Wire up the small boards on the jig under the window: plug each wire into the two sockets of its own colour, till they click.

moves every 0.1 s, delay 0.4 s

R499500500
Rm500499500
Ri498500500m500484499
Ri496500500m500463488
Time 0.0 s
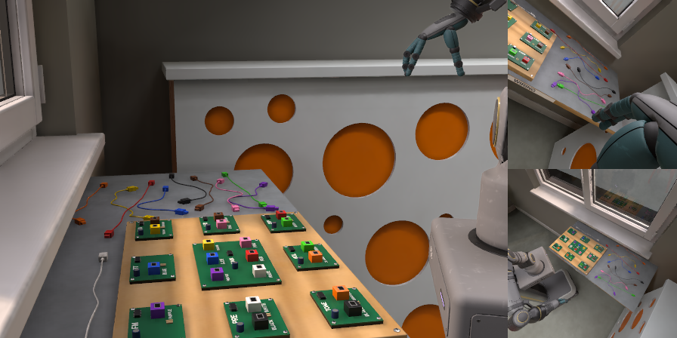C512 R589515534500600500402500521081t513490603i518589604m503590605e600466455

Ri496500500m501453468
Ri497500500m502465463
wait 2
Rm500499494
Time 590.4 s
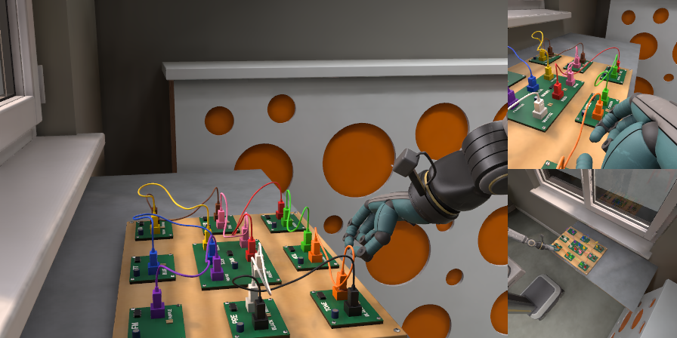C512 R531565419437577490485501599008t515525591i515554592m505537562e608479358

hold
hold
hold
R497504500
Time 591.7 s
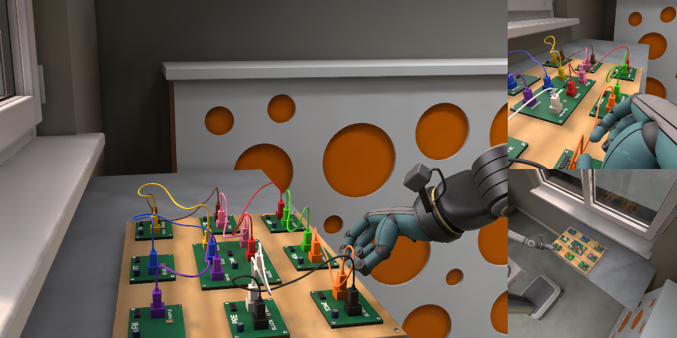C512 R529568415432573488482500598008t515525591i515554592m505537562e610485353

hold
hold
R500500500500500499500t500502500i500497500
Rt500504500i501495500
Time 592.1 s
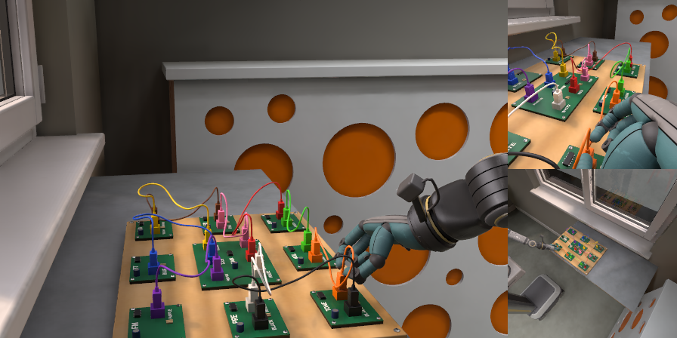C512 R528571415432573488482500598008t515525591i515554592m505537562e609488353

Rt500504500
Ri501495500
Rt500502500i500497500
R499500501t500500498i500497498
R499501501t501509494i502490494m500500498
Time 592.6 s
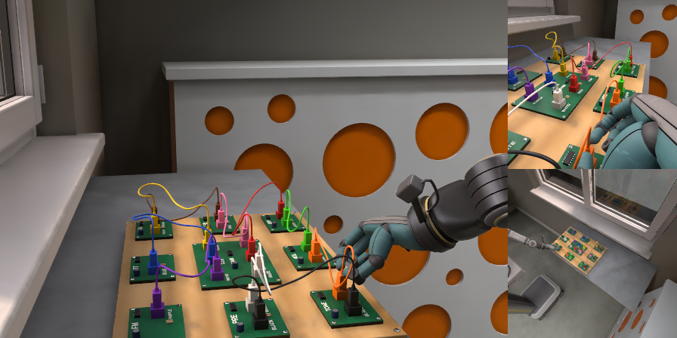C512 R528571414433573488482500598004t515527591i515551592m505537562e609488353

R499503501t502516490i503485489m500500497
R499503501t502517489i503484489
R499504501t502519489i502483489m500500497
R499506501
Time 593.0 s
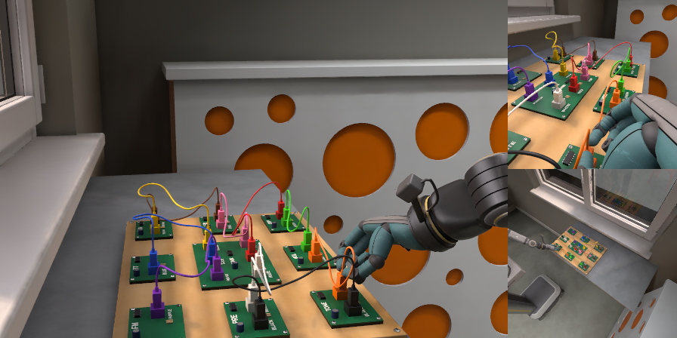C512 R528571414433573488482500598003t514527591i515548592m505537562e609488354

R499507501t502518490m500500497
R499507500t502517490i503484490
R499508500t501516491i503485490m500500497
R499509500t500515492i502485491
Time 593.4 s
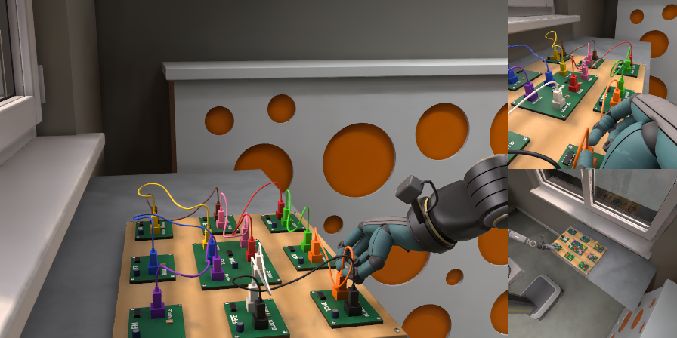C512 R528571415433573488482500598003t515527591i516548591m505537559e609488354

R498510500t500515492m500500498
R498511500m500500498
R498511499t499516492i502485491
R498511499t499517491i502484490m500501498
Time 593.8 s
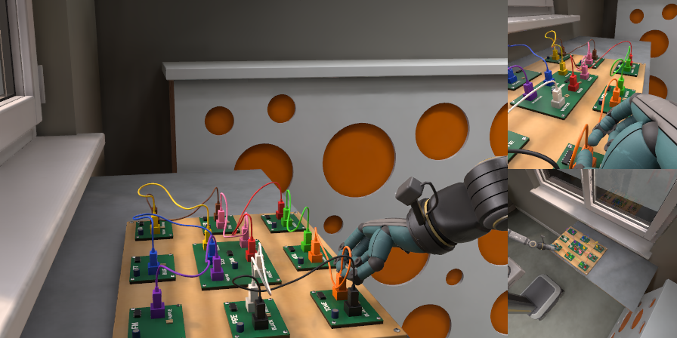C512 R528572415433573488482500598003t517527590i515548591m505537556e608489354

Rt500519490i503483489m500501499
hold
Rt500520489i503482488
hold
hold
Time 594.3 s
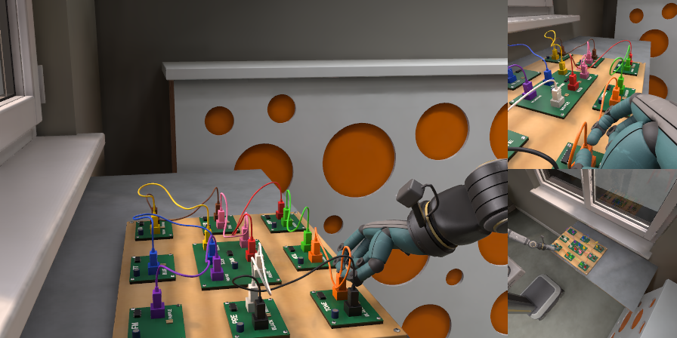C512 R528572415432572488482500598003t517527590i516548591m506538553e608490354

R499504499t499516492i502486492
R500499499t500506498i501495498
R500498498t500499500i499500500
Rt500498500i500501500
Rt499497500i499502500
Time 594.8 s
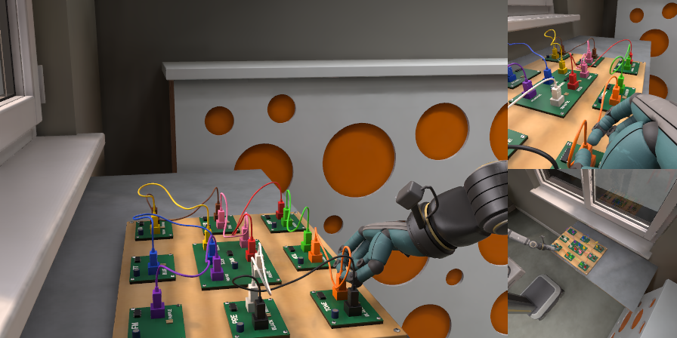C512 R528573415432573488482500598004t518527590i516548590m505538553e608490354

R500499500i500502499
R503495501t500499500
R506491502
R510483503i500502500m500500501
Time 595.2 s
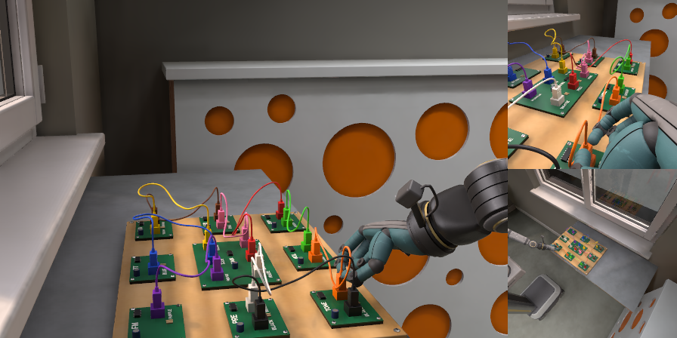C512 R528572415433573488482500598005t518526590i516549591m505538553e608489354

R513478503t498501500i499502501m500499504
R514477503i499502501m500498506
R513479503t497500500m500499506
R509486503m500500505
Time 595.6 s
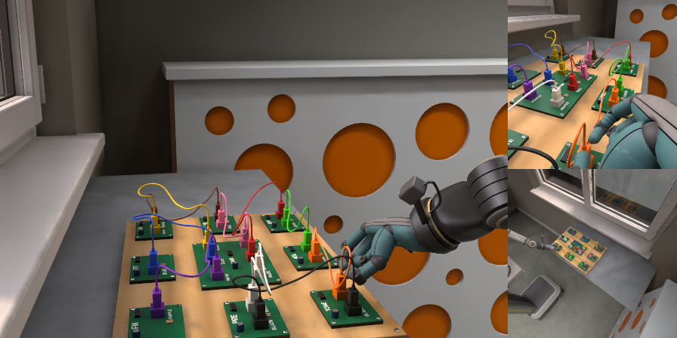C512 R529571415433573488482500598008t518524590i516551590m505538553e609488353

R505492502m500500504
Ri500501500
hold
hold
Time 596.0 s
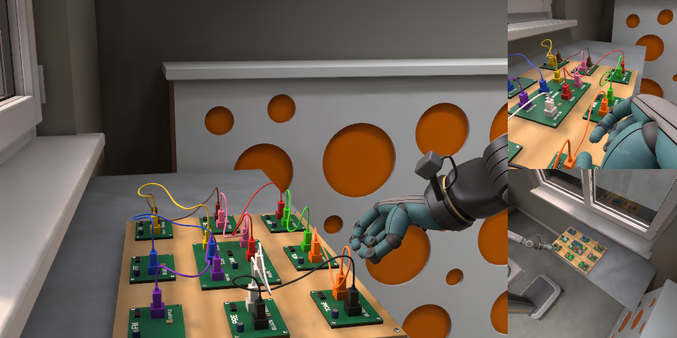C512 R533564415433573488482500598007t516525590i515553591m505536559e613481354

hold
R504494503t499494501i499506500
R508487507t498489500i498512500
R513477516t498487500i498513500
R516470527
R517466537e502463528
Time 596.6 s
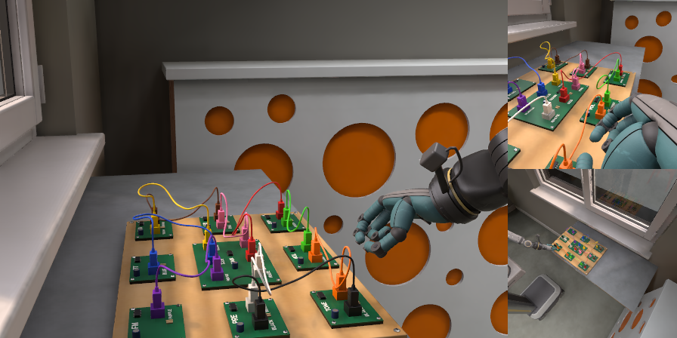C512 R534563416433573488482500598008t515525590i515554591m505536562e614479354

R517465545e501461534
R516466547
R515468547
R513473540
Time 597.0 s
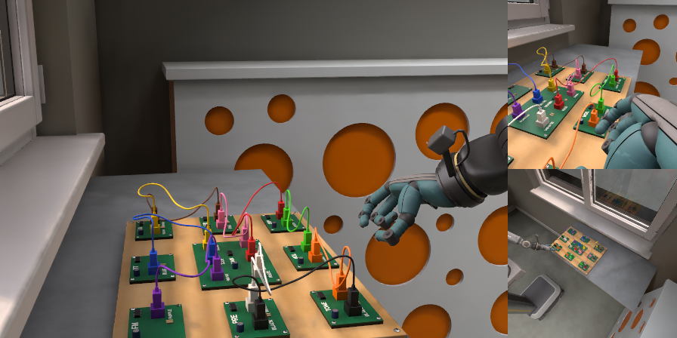C512 R537557419433573488482500598027t513512590i513567591m505536562e615473357

R510479532
R506487521
R503493511
hold
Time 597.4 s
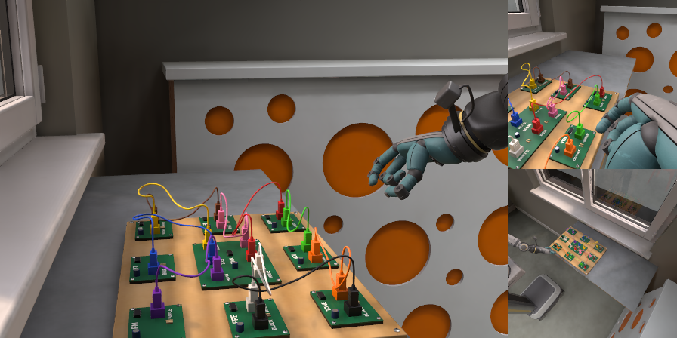C512 R542547432433573487482500598029t513511590i513568591m505536562e616462368

hold
hold
hold
hold
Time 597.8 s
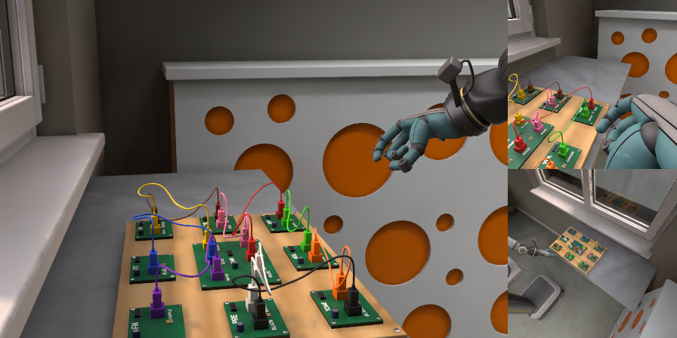C512 R544542440433573487482500598029t513511591i513568591m505536562e617456376

hold
hold
hold
hold
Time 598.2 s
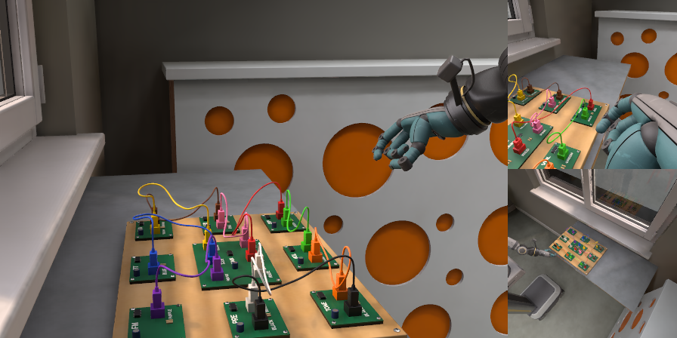C512 R544542440433573488482500598029t513511591i513568591m505536562e617456376

hold
hold
hold
hold
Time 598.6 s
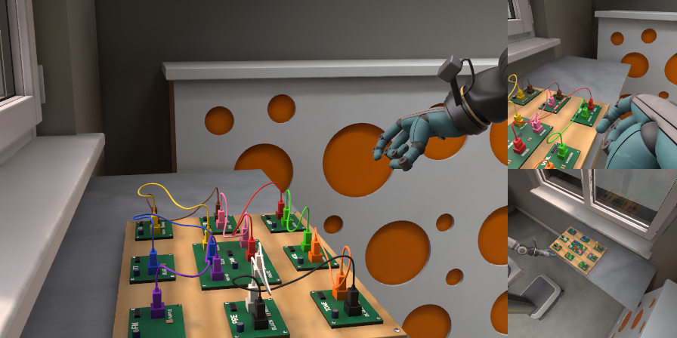C512 R544542440433573488482500598029t513511591i513568591m505536562e617456376

done
